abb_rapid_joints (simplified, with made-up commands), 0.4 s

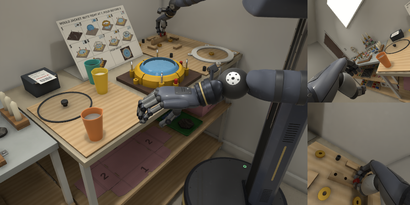R joints 23 53 -24 39 50 -31 22, 488 -699 866, 0 0 -100, 74 -68 0, 7, tips 15 35 124, 25 57 126, 7 57 125, -10 40 63, -21 39 57. L joints -45 31 10 128 -19 -24 53, 374 354 991, 50 7 -87, -86 -11 -50, 44, tips 15 -18 124, 21 -76 125, 4 -77 125, -12 -77 121, -27 -78 109. Torso joints 876. Base. Camera 291 866 1396, 13 -82 -56, -99 -15 -1
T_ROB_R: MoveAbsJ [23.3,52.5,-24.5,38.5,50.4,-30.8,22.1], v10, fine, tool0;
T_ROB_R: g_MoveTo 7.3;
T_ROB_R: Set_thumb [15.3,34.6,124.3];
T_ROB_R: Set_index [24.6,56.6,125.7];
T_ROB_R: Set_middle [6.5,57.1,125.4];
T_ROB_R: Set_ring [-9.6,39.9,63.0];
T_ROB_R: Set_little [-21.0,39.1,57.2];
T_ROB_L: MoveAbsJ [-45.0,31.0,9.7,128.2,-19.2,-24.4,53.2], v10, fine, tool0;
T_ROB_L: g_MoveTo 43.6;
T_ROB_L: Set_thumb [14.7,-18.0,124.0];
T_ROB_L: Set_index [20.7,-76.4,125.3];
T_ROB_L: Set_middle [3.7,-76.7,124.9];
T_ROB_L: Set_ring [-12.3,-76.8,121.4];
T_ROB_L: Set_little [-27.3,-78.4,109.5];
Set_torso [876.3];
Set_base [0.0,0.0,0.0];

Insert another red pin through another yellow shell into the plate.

T_ROB_R: MoveAbsJ [23.0,52.8,-24.4,39.2,50.3,-31.1,22.5], v10, fine, tool0;
T_ROB_R: g_MoveTo 0.0;
T_ROB_R: Set_thumb [16.8,49.0,119.8];
T_ROB_R: Set_index [22.4,47.7,122.7];
T_ROB_R: Set_middle [5.4,50.1,122.4];
T_ROB_R: Set_ring [-9.5,39.8,59.2];
T_ROB_R: Set_little [-20.6,39.1,54.4];
T_ROB_L: g_MoveTo 43.8;
T_ROB_L: Set_thumb [14.8,-17.7,124.0];
T_ROB_L: Set_index [20.7,-76.5,125.3];
T_ROB_L: Set_ring [-12.3,-76.9,121.4];
T_ROB_L: Set_little [-27.3,-78.5,109.4];
Set_base [0.1,0.0,0.0];
